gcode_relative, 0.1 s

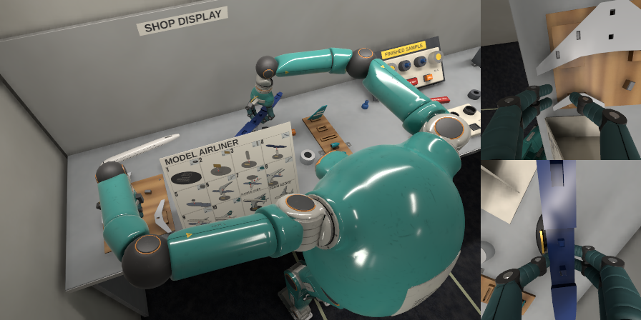R 522 34 130, 6 6 -100, 90 42 8, 20, tips 0 -18 143, 12 19 145, -12 19 145. L 359 575 100, -5 2 -100, 94 -33 -6, 25, tips 0 22 145, 12 -21 147, -12 -21 147. Base. Camera -156 474 930, 54 -28 -80, -49 -87 -3

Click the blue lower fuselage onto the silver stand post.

T1 G91 G1 X0.1 Y-0.4 Z-0.3 A0.0 B-0.2 C0.3 S4.9
T2 G91 G1 X0.0 Y0.0 Z0.0 A0.0 B0.0 C0.0 S25.4
